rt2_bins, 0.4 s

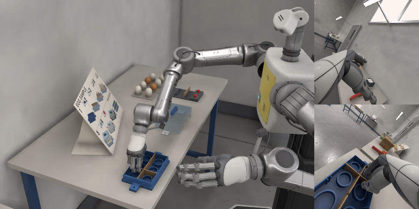R 637 211 37, 2 7 -100, 18 98 7, 12, tips 16 36 134, 25 65 135, 7 64 135, -11 45 63. L 430 579 373, 89 -37 -26, -44 -86 -27, 104, tips 9 10 133, 25 -112 135, 7 -113 135, -11 -113 131. Base. Camera 460 1280 936, 8 -87 -48, -100 -10 1

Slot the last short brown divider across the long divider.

0 127 127 147 128 128 128 221 128 129 128 128 128 128 128 128 128 128 128 131 128 128 128 128 128 128 0 128 128 128 128 128 128 128 128 128 128 128 128 128 128 128
